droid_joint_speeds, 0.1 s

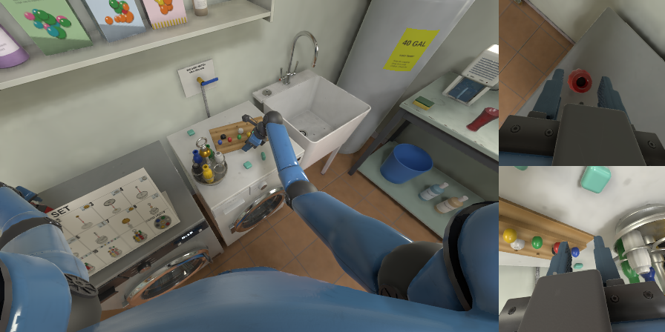R joints -7 37 62 25 -83 123, 692 -42 121, 21 45 -87, -90 43 0, 33. L joints 58 52 33 -2 -55 5, 464 840 111, 24 44 -87, 88 -47 0, 49. Torso joints 749. Base. Camera 102 -5 813, 56 -5 -83, -8 -100 0

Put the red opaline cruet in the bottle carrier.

[0.00, 0.00, -0.01, 0.00, 0.00, 0.00, 0.65, 0.00, -0.03, 0.04, 0.02, 0.00, 0.00, 0.91, 0.000, 0.000, 0.000, 0.00]
